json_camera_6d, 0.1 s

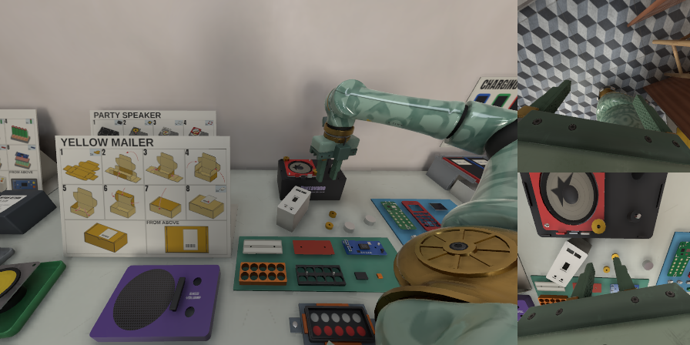R 196 10 551, -1 83 56, 97 -13 21, 34. L -415 592 244, 0 83 56, 59 -45 67, 110. Base. Head -44 34. Camera 1268, 0 -83 -56
{"right": {"position": [0.196, 0.010, 0.551], "rotation": [-0.249, -0.547, 0.799, 0.968, -0.133, 0.210], "gripper": 0.034}, "left": {"position": [-0.415, 0.592, 0.244], "rotation": [-0.806, -0.329, 0.491, 0.591, -0.455, 0.666], "gripper": 0.110}, "base": [0.000, 0.000, 0.000], "head": [-0.766, 0.593]}

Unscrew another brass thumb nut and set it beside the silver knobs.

{"right": {"position": [0.192, -0.006, 0.566], "rotation": [0.220, -0.550, 0.806, 0.976, 0.128, -0.179], "gripper": 0.034}, "left": {"position": [-0.415, 0.592, 0.244], "rotation": [-0.806, -0.329, 0.491, 0.591, -0.455, 0.666], "gripper": 0.110}, "base": [0.000, 0.000, 0.000], "head": [-0.766, 0.593]}
